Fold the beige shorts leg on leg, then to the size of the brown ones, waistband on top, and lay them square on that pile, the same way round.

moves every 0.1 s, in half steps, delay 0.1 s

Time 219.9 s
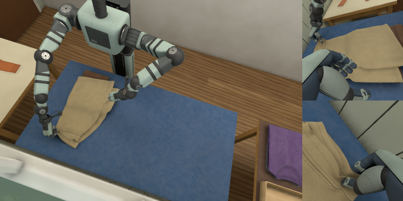C566 R371785317515599505493506400000t512532604i518543606m503543606r489539602e369704403 L468744368504589546597485521046t512490604i518432605m503432605r490431602e544667382

L503546549489518524500
L500546551491518525500
L498542551491516523500
L498538551491516523500
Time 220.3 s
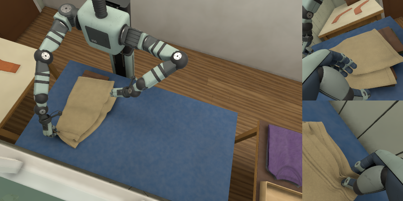C566 R371785317515599505493506400000t512532604i518543606m503543606r489539602e369704403 L468754378493591540600504508046t512490604i518432605m503432605r490431602e551677386

L496536550489516522500
L494534550489516522500
L494532550491516523500
L493528547492516521500
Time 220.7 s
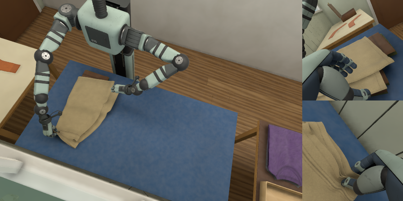C566 R371785317515599505493506400000t512532604i518543606m503543606r489539602e369704403 L467762388482592535598521495046t512490604i518432605m503432605r490431602e554685388

L491524545492516519500
L491522545492514519500
L492522543492514519500
L490518541492514519500
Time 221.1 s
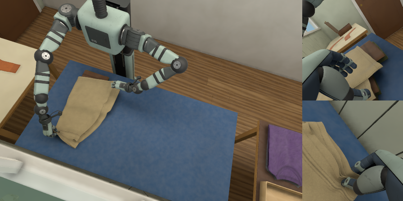C566 R371785317515599505493506400000t512532604i518543606m503543606r489539602e369704403 L465768397472590533592535483046t512490604i518432605m503432605r490431602e552688386

L488516538493512517500
L488514538493510515500
L491512535493510515500
L491510533493510515500
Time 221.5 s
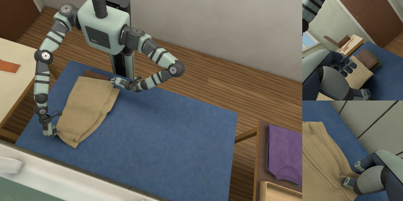C566 R371785317514599505493506400000t512532604i518543606m503543606r489539602e369704403 L463772405464588531585545472046t512490604i518432605m503432605r490431602e549691381

L493508525496508509500
L495504513
hold
L500498502500500500500
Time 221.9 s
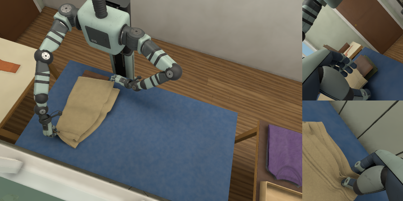C566 R371785317514599505493506400000t512532604i518543606m503543606r489539602e369704403 L462774410459586531580550466046t512490604i518432605m503432605r490431602e546693378

hold
L497504504
L496510501
L494514499
L492516498
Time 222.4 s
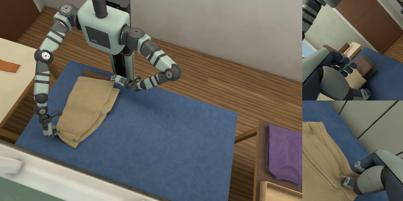C566 R371785317514599505493506400000t512532604i518543606m503543606r489539602e369704403 L462775410459586531580550466046t512490604i518432605m503432605r490431602e545694377

L490518500
L485518501
L483516503
Ri496473484 L479516504
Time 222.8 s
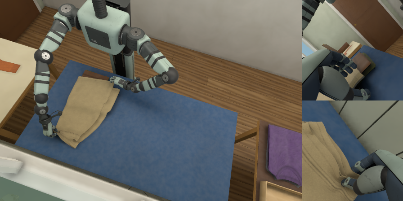C566 R371785317514599505493506400000t512532604i518543606m503543606r489539602e369704403 L459779409459586531580550466046t512490604i518432605m503432605r490431602e541697374

L476512506
L476506508
L476502508
L476500510
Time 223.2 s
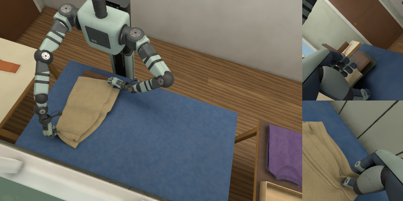C566 R371785317515599505493506400000t512532604i518543606m503543606r489539602e369704403 L455782410459586531580550466046t512490604i518432605m503432605r490431602e536700370

L478500508
L480500506
L485500505
hold
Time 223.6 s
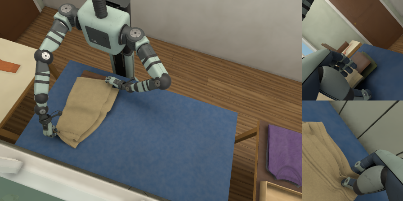C566 R371785317514599505493506400000t512532604i518543606m503543606r489539602e369704403 L451782411459586531580550466048t514492604i518432605m503432605r490431602e532702368

Lt498497500
hold
Lt497497500
Lt498495500i500504500m500503500r500503500
Lt499494500i500505500m500505500r500505500
Li500505500r500505500
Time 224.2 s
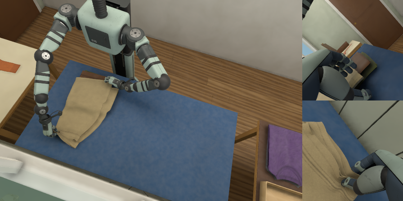C566 R371785317514599505493506400000t512532604i518543606m503543606r489539602e369704403 L450782411459586531580550466047t514491604i518432605m503432605r490431602e531702368

Lt499495500i500505500m500505500r500505500
Lt499495500i500505500m500505500r500505500
Li500504500m500505500r500505500
Lt499495500i500504500m500505500r500505500
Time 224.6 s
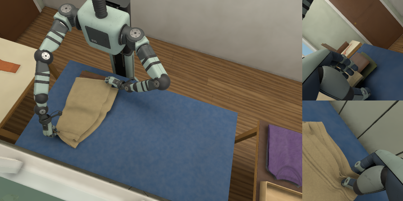C566 R371785317515599505493506400000t512532604i518543606m503543606r489539602e369704403 L450782411459586531580550466037t514488605i518439605m504438605r490438602e531702368

Lt498495500i500504500m500505500r500505500
Lt498494500i500504500m500505500r500505500
Lt498494499i500504500m500505500r500505500
L498498502t499493499i500504500m500505500r500505500
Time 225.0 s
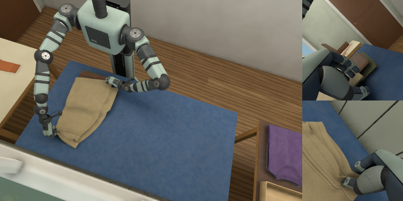C566 R371785317515599505493506400000t512532604i518543606m503543606r489539602e369704403 L450782411459586531580550466030t514486605i518444605m504445605r490444602e531702368

Lt499493499i500504500m500505500r500505500
Lt499494500i500504500m500505500r500505500
Lt499494500i500505500m500505500r500505500
Lt498494500i500505500m500505500r500505500
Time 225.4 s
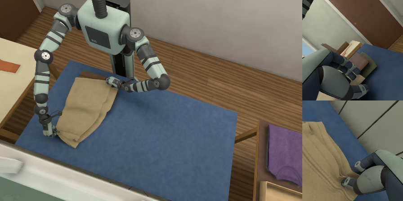C566 R371785317514599505493506400000t512532604i518543606m503543606r489539602e369704403 L450782411459586531580550466020t514482605i518448605m504450605r490450602e531702368

Lt498492500i500505500m500505500r500505500
Lt498492499i500505500m500506499r500505500
Lt498491499i500505500m500507499r500505500
Lt498491499i500505499m500507499r500505500
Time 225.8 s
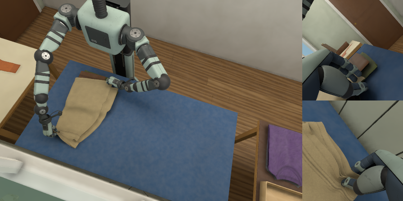C566 R371785317514599505493506400000t512532604i518543606m503543606r489539602e369704403 L450782411459586531580550466011t515477605i518454606m503454606r490456602e531702368

Li500506499m500502499r500505500
Lt497491499
Lt497490499i500503499
Lt497490499
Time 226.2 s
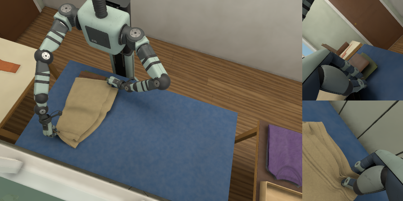C566 R371785317514599505493506400000t512532604i518543606m503543606r489539602e370704403 L450781412459586531580550466004t516474606i518459605m503456606r489460603e531702368

Lt497489498
Lt497487498
Li499500500m500502499
Lt499475491i498509497m501507497r501504498
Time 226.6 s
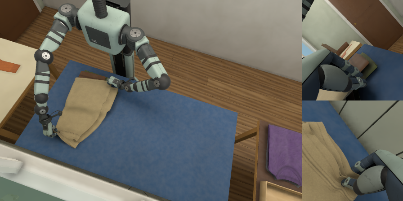C566 R371785317514599505493506400000t512532604i518543606m503543606r489539602e370704403 L450781412459586531580550466002t516472607i518459605m503456606r489460603e531702368

Lt501462480i497518491m501511494r501506497
Lt504453470i497526485m501515492r502508496
Lt504455471
Lt503456472r501504498
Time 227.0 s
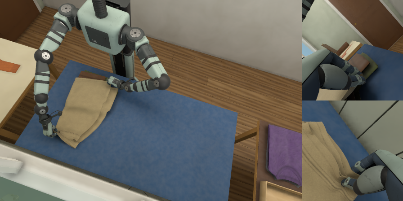C566 R371785317515599505493506400000t512532604i518543606m503543606r489539602e370704403 L449781411459586531579550466000t517466606i518457606m503458605r490463602e531702368

hold
hold
hold
hold
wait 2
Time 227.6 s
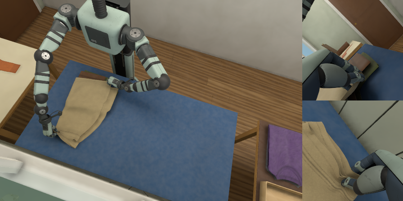C566 R371785317515599505493506400000t512532604i518543606m503543606r489539602e369704403 L449781411459586530579550466000t518462605i518452607m504462604r490466600e531702368

hold
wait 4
L503496505
L505490505e511494506
L505484505
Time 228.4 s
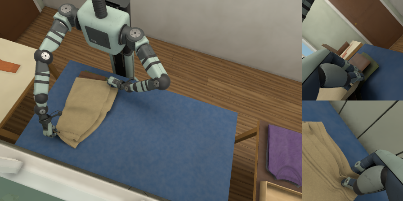C566 R371785317515599505493506400000t512532604i518543606m503543606r489539602e369704403 L449781411459586530580550466000t518461605i518451607m504463603r490467600e532702368

L504480503t500467480i497528486m500505497r500499500
L504482499t498475487i497524490m500501500r500498501
L507486497500502500500t497482492i498521493m500499501
L511488494500504500500
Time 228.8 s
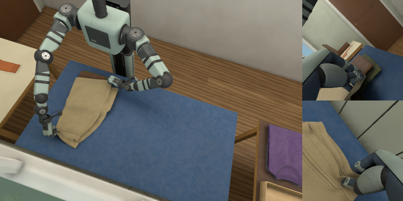C566 R371785317515599505493506400000t512532604i518543606m503543606r489539602e370704403 L451778411459586531580550466000t518460604i518450607m504465602r491466600e535699370

L514488491500504500500
L517490485500506500500
L520492483500506500500
L520494481500506498500
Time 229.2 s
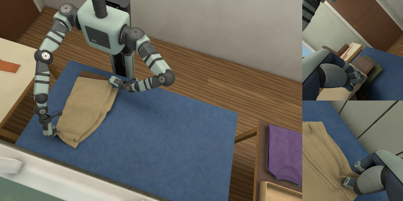C566 R371785317515599505493506400000t512532604i518543606m503543606r489539602e370704403 L454775408460586532579550464000t516461605i515451607m504465603r491465601e537696371

L520496481500506498500t499480491
L518498483500506500500
L517500485
L516502483500504500500
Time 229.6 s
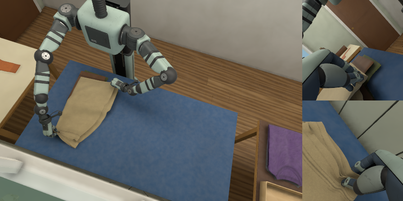C566 R371785317515599505493506400000t512532604i518543606m503543606r489539602e370704403 L458775404462586534577550461000t516461605i515451607m504465603r491465601e539693372

L513504484500506500500
L513506484
L513506486498504500500
L511508486498504500500
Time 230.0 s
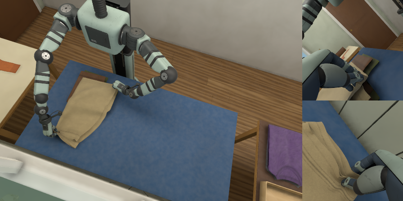C566 R371785317515599505493506400000t512532604i518543606m503543606r489539602e370704403 L461775400463586535576550458000t516461605i515451607m504465603r491465601e539691372

L511508488500504500500
L508508489500504500500
L508506491
L503504494
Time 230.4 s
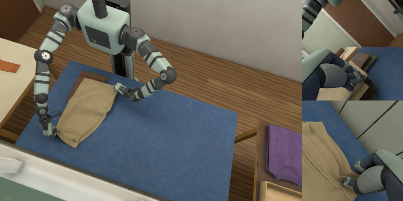C566 R371785317515599505493506400000t512532604i518543606m503543606r489539602e370704403 L463777397464586536574550456000t516461605i515451607m504465603r491465601e538691372

hold
hold
hold
L502496502t498485493i501517494m499497501r499496501
L504494503t497503499i502499500m499483504r498484503
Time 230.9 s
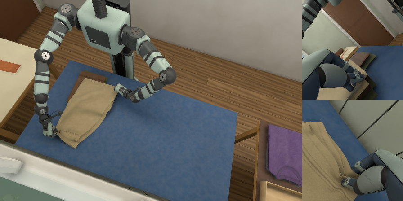C566 R371785317515599505493506400000t512532604i518543606m503543606r489539602e370704403 L464778396464586536574550456000t516461605i515451607m504465603r491465601e538692371

L506494501t496524500i503482500m499468504r497470503
L506494501t496531500i502482499m500467503r499467501
L504494501t497529499i501479497m500478499r501479499
L502492500t499516499i500489498r502489498
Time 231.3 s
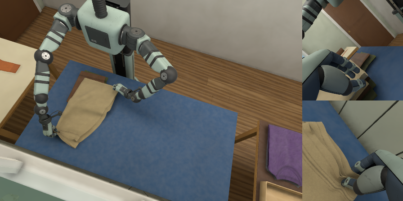C566 R371785317514599505493506400000t512532604i518543606m503543606r489539602e370704403 L465777396464586536574550456027t513478605i518439607m503438607r488439604e539691372

L504492501t500506499m500496499
L506492501t500501500
L513488498
L520484494
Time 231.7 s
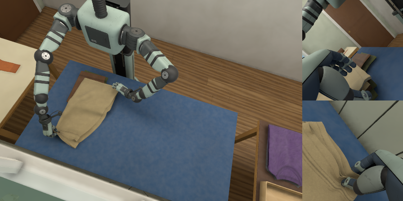C566 R371785317515599505493506400000t512532604i518543606m503543606r489539602e370704403 L466776395464586536574550456053t513493604i518429605m503428605r490428602e540690373

L522478490
L520476490498500498500e520484520
L510472490497496493500e526484525
L500468490496492489500
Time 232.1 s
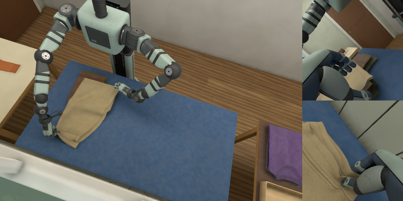C566 R371785317515599505493506400000t512532604i518543606m503543606r489539602e369704403 L470772393464586536575550456053t512493604i518428605m503428605r490428602e544686377

L492462486493488484500
L489458482491484482500
L488456479492482480500
L486456477492482478500
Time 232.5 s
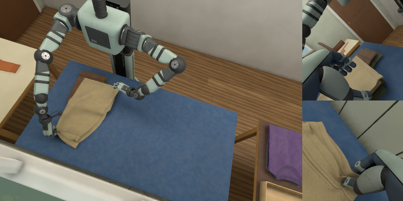C566 R371785317515599505493506400000t512532604i518543606m503543606r489539602e369704403 L470764389470591529583540460053t512493604i518428605m503428605r490428602e550683384

L484456477492482478500
L482456476492482478500
L480456478492484478500
L478458479494484478500
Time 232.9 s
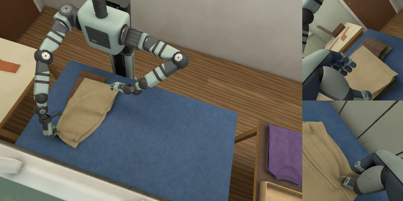C566 R371785317515599505493506400000t512532604i518543606m503543606r489539602e369704403 L467756383482596520593523471053t512493604i518428605m503428605r490428602e552678387

L477460481496484477500
L477462483496486477500
L474464485496486479500e457450479
L474466485496486481500
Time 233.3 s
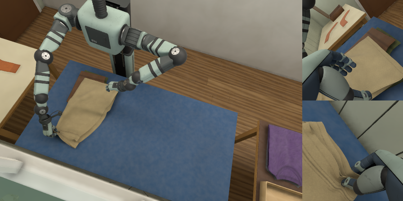C566 R371785317515599505493506400000t512532604i518543606m503543606r489539602e369704403 L463747378497599515598506481053t512493604i518428605m503428605r490428602e545666384

L476470487498488481500
L476472487497488483500
L476474489497488485500
L479478492496490487500
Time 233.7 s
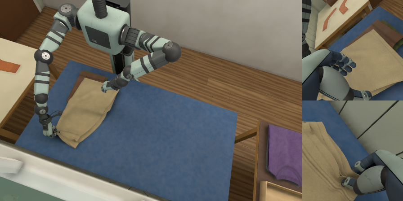C566 R371785317515599505493506400000t512532604i518543606m503543606r489539602e370704403 L458741375509599513599492490053t512493604i518428605m503428605r490428602e536656381

L488486498
hold
L502498502500500500500
hold
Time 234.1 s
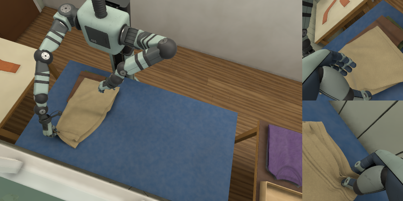C566 R371785317515599505493506400000t512532604i518543606m503543606r489539602e370704403 L455738373515598512599486495053t512493604i518428605m503428605r490428602e531652381

hold
hold
L498498502
hold
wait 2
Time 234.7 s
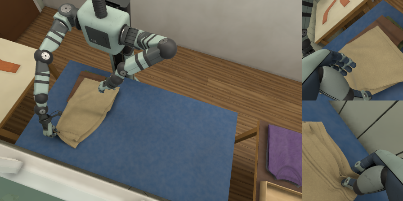C566 R371785317515599505493506400000t512532604i518543606m503543606r489539602e369704403 L455738373515598512599486495053t512493604i518428605m503428605r490428602e531652381

L489502484500494502500
L477504463497488504500
L471506451497486504500
L467508449497484504500
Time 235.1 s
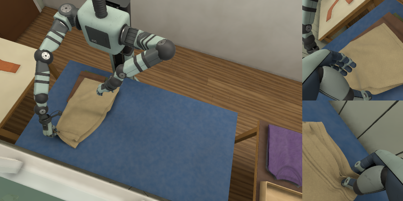C566 R371785317514599505493506400000t512532604i518543606m503543606r489539602e370704403 L452739368512599512599487500053t512493604i518428605m503428605r490428602e529652379

L468510447495484505500
L466510444495482505500
L464512442495480505500
L461514441495478507500
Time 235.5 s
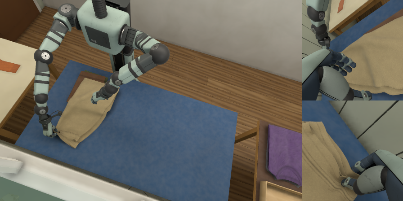C566 R371785317515599505493506400000t512532604i518543606m503543606r489539602e369704403 L445741356508599510599491513053t512493604i518428605m503428605r490428602e522653375

L459518439495478507500
L459520439496478507500
L457522439495476507500e459532470
L457524439495476507500
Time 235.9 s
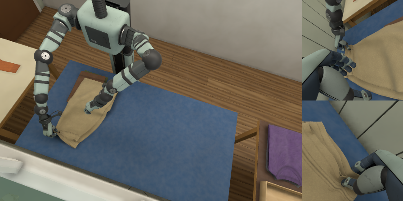C566 R371785317515599505493506400000t512532604i518543606m503543606r489539602e369703403 L436745342502600508595496529053t512493604i518428605m503428605r490428602e514657369

L459528441495476507500
L456530443495476507500
L456532444495474507500
L457534447495474507500
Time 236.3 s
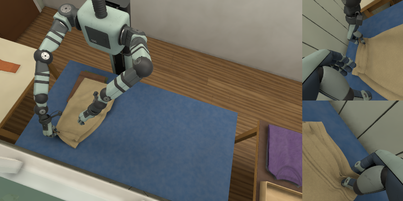C566 R371785317515599505493506400000t512532604i518543606m503543606r489539602e369703403 L426752329496600505589502546053t512493604i518428605m503428605r490428602e505664364

L459536449493476507500
L458536453493476507500
L460538455495476507500
L461538460495476507500
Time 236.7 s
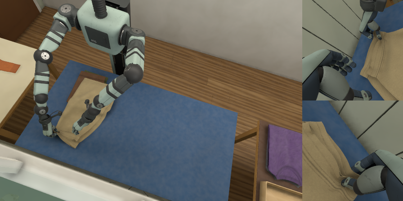C566 R371785317515599505493506400000t512532604i518543606m503543606r489539602e369703403 L417760317491600500579508561053t512493604i518428605m503428605r490428602e494672360

L465538462495478507500
L466540467495478507500
L467540471495480505500
L470538474495482505500
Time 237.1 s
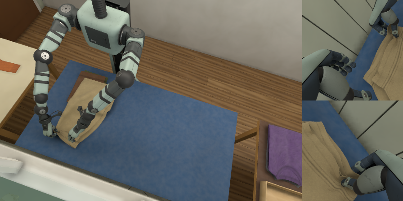C566 R371785317515599505493506400000t512532604i518543606m503543606r489539602e369703403 L410768310487599495568513572052t512493604i518428605m503428605r490428602e484682359

L472536476495482505500
L474534479495482505500
L477530481495484505500
L480528486497486504500
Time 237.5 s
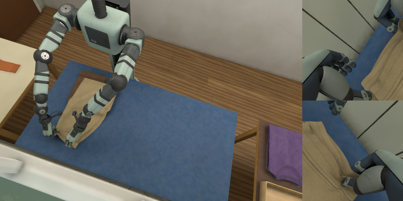C566 R371785317515599505493506400000t512532604i518543606m503543606r489539602e369703403 L403777303484598490556518581052t512493604i518428605m503428605r490428602e475691360

L489516494
hold
L502498502
hold
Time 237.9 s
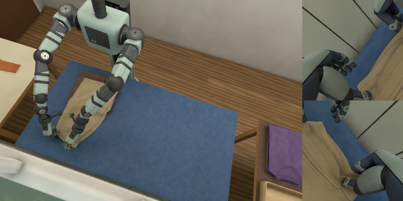C566 R371785317515599505493506400000t512532604i518543606m503543606r489539602e369703403 L400780302483598488553519583053t512493604i518428605m503428605r490428602e470697361

hold
L502502502
L502508502
L502510502
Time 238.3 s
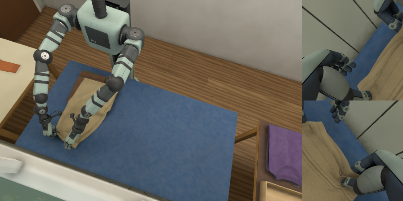C566 R371785317515599505493506400000t512532604i518543606m503543606r489539602e369703403 L400780302483598488553519583053t512493604i518428605m503428605r490428602e470697361

L502510502
L502510502
L501510504
L501510504
